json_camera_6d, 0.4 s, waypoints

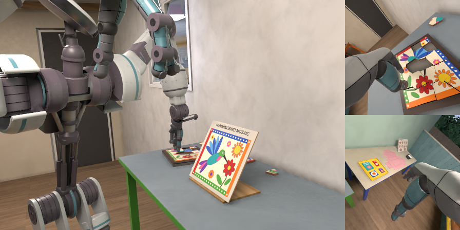R -61 -71 409, 7 98 16, 75 6 -66, 119, tips 21 -14 152, 30 130 154, 6 130 155. L 25 194 1686, 3 100 6, 33 5 -94, 16, tips 21 -33 153, 23 -84 155, 9 -54 93. Base. Camera 538, -6 -99 -16
{"right": {"position": [-0.061, -0.071, 0.409], "rotation": [0.661, -0.165, 0.732, 0.747, 0.058, -0.662], "gripper": 0.119, "thumb": [0.021, -0.014, 0.152], "index": [0.030, 0.130, 0.154], "middle": [0.006, 0.130, 0.155]}, "left": {"position": [0.025, 0.194, 1.686], "rotation": [0.942, -0.052, 0.330, 0.333, 0.048, -0.942], "gripper": 0.016, "thumb": [0.021, -0.033, 0.153], "index": [0.023, -0.084, 0.155], "middle": [0.009, -0.054, 0.093]}, "base": [0.000, 0.000, 0.000]}

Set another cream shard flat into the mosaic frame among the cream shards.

{"right": {"position": [-0.061, -0.071, 0.410], "rotation": [0.661, -0.165, 0.732, 0.748, 0.057, -0.662], "gripper": 0.119, "thumb": [0.021, -0.014, 0.152], "index": [0.030, 0.130, 0.154], "middle": [0.006, 0.130, 0.155]}, "left": {"position": [0.028, 0.193, 1.690], "rotation": [0.986, -0.012, -0.168, -0.168, 0.043, -0.985], "gripper": 0.016, "thumb": [0.022, -0.033, 0.154], "index": [0.023, -0.084, 0.155], "middle": [0.009, -0.054, 0.093]}, "base": [0.000, 0.000, 0.000]}
